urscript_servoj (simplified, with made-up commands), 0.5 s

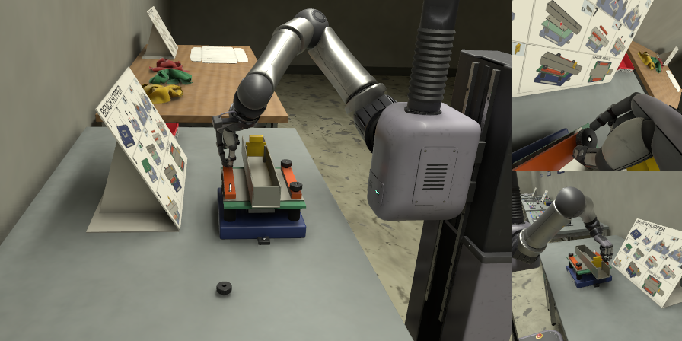R joints 147 38 45 125 -83 -92 133, 417 -168 115, -1 0 -100, 41 -91 -1, 15, tips 13 20 105, 12 59 105, 5 38 53, -9 36 47. Torso joints 635. Base. Camera 475 885 522, -11 -92 -38, -99 10 4
servoj([2.5591, 0.6674, 0.7892, 2.1754, -1.4516, -1.5970, 2.3225])
rq_move(207)
set_thumb([0.013, 0.020, 0.105])
set_index([0.012, 0.059, 0.105])
set_middle([0.005, 0.038, 0.053])
set_ring([-0.009, 0.036, 0.047])
set_torso([0.635])
set_base([0.000, 0.000, 0.0000])

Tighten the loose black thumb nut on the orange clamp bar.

servoj([2.6798, 1.2502, 0.7567, 2.3449, -1.6698, -1.1294, 0.9080])
rq_move(190)
set_thumb([0.012, 0.017, 0.105])
set_index([0.012, 0.062, 0.105])
set_middle([0.005, 0.037, 0.061])
set_ring([-0.009, 0.034, 0.054])
set_base([0.000, 0.000, 0.0001])
